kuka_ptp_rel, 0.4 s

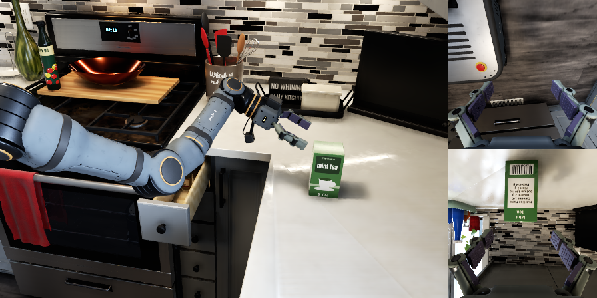R joints 37 35 66 -35 -88 70, 537 -683 1069, -5 -91 -42, 100 -5 0, 106. L joints -20 5 41 0 -15 0, 108 279 449, 10 7 -99, 2 100 8, 106. Torso joints 752. Camera -395 -664 1527, 86 19 -48, 21 -98 0

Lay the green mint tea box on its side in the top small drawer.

R: PTP_REL {A1 -6.64, A2 1.61, A3 1.35, A4 -0.11, A5 6.20, A6 3.64}
R: GRIP(86.0)
L: PTP_REL {A1 0.05, A2 0.01, A3 -0.09, A4 0.10, A5 0.04, A6 -0.09}
